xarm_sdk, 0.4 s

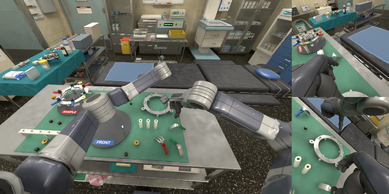R 476 -118 184, 0 0 -100, 99 11 0, 43, tips 15 17 124, 24 74 125, 7 77 125, -10 41 66, -22 39 60. L 699 37 178, 45 -12 -88, -26 -97 0, 72, tips 15 12 123, 15 -105 124, 6 -44 74, -10 -40 66, -21 -38 60. Base. Camera 117 3 610, 73 4 -68, 6 -100 0
right.set_servo_cartesian([475.8, -118.2, 184.3, -179.7, 0.0, 96.4])
right.set_gripper_position(379)
right.move_thumb(15.1, 17.5, 124.4)
right.move_index(23.8, 74.1, 125.4)
right.move_middle(6.5, 76.5, 125.4)
right.move_ring(-10.3, 40.5, 66.0)
right.move_little(-21.6, 39.2, 59.8)
left.set_servo_cartesian([699.3, 37.4, 177.9, -179.8, -28.0, -15.3])
left.set_gripper_position(635)
left.move_thumb(15.1, 12.3, 123.0)
left.move_index(15.1, -105.2, 123.8)
left.move_middle(6.0, -43.8, 74.2)
left.move_ring(-10.0, -40.1, 66.0)
left.move_little(-21.3, -38.5, 60.0)
base.move(0.0, 0.0, 0.0)

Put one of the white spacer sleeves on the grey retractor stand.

right.set_servo_cartesian([487.4, -41.1, 111.8, -180.0, 0.1, 100.2])
right.set_gripper_position(286)
right.move_thumb(15.1, 23.3, 124.4)
right.move_index(23.9, 70.9, 125.4)
right.move_middle(6.5, 71.5, 125.4)
right.move_ring(-10.4, 40.6, 65.7)
right.move_little(-21.3, 39.1, 59.7)
left.set_servo_cartesian([699.4, 37.7, 178.0, -179.8, -28.0, -15.3])
left.set_gripper_position(630)
left.move_thumb(15.1, 12.0, 123.1)
left.move_index(15.8, -105.7, 124.2)
left.move_middle(5.7, -43.7, 74.1)
left.move_ring(-10.3, -40.5, 66.7)
left.move_little(-20.9, -38.4, 59.8)
base.move(-0.1, 0.0, 0.0)
